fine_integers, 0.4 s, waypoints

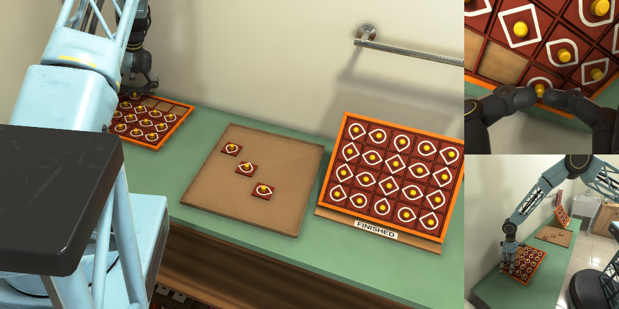R 867 151 32, 12 12 -99, -20 98 10, 6, tips 0 -18 158, 30 113 167, 0 11 160, -30 116 164. Camera -283 -245 772, 76 4 -64, 9 -100 4
86681,15065,3182,-2887,29949,1642,558,0,-1759,15794,3035,11297,16675,0,1129,15987,-3034,11644,16417

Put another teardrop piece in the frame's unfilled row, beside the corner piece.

86647,15017,2468,-2880,29944,1645,0,0,-1620,15697,3034,11697,16280,0,845,15853,-3034,11685,16404
